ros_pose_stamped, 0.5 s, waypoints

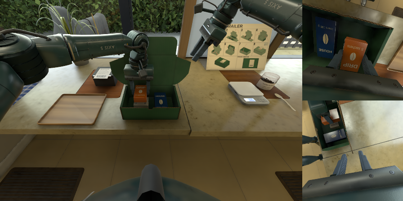R 605 -180 1146, 11 38 -92, 99 -6 10, 35. L 540 47 1008, -1 1 -100, 0 100 1, 54. Base. Head 0 42. Camera 113 0 1337, 74 0 -67, 0 -100 0
right_pose: {position: {x: 0.6053, y: -0.1797, z: 1.1457}, orientation: {x: -0.706, y: -0.679, z: -0.177, w: 0.101}}
right_gripper: {position: 0.0350}
left_pose: {position: {x: 0.5399, y: 0.0468, z: 1.0075}, orientation: {x: 0.002, y: -1.000, z: -0.004, w: 0.006}}
left_gripper: {position: 0.0540}
base: {forward: 0.0000, left: 0.0000, turn_left: 0.000}
head: {pan: -0.001, tilt: 0.731}

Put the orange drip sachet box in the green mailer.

right_pose: {position: {x: 0.6053, y: -0.1795, z: 1.1454}, orientation: {x: -0.708, y: -0.677, z: -0.175, w: 0.101}}
left_pose: {position: {x: 0.5432, y: 0.0468, z: 0.9733}, orientation: {x: 0.002, y: -1.000, z: -0.003, w: 0.006}}
left_gripper: {position: 0.0670}
base: {forward: 0.0000, left: -0.0004, turn_left: 0.000}
